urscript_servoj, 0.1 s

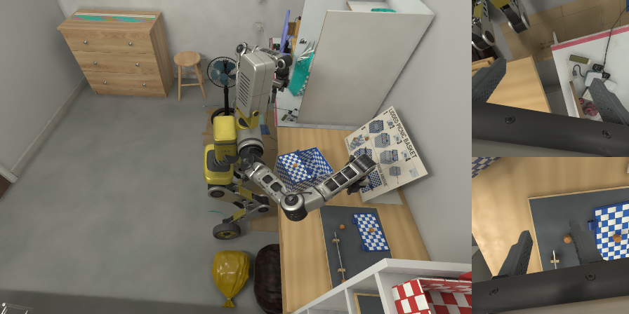R joints 133 64 -111 89 -69 107 -63, 416 -374 167, -1 4 -100, 100 -2 -1, 50. L joints -1 120 41 127 138 -100 16, 248 262 192, -3 2 -100, 58 81 0, 110. Torso joints 232. Base. Camera -78 -862 1068, 5 62 -79, 100 -7 1
servoj([2.3149, 1.1131, -1.9331, 1.5616, -1.2103, 1.8750, -1.0958]) # right
rq_move(138) # right
servoj([-0.0204, 2.0969, 0.7103, 2.2125, 2.4083, -1.7410, 0.2870]) # left
rq_move(0) # left
set_torso([0.232])
set_base([0.000, 0.000, 0.0000])

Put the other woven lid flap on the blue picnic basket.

servoj([2.2306, 0.9562, -2.0157, 1.3027, -1.3554, 1.8135, -1.2596]) # right
servoj([-0.0213, 2.0959, 0.7092, 2.2142, 2.4073, -1.7398, 0.2873]) # left
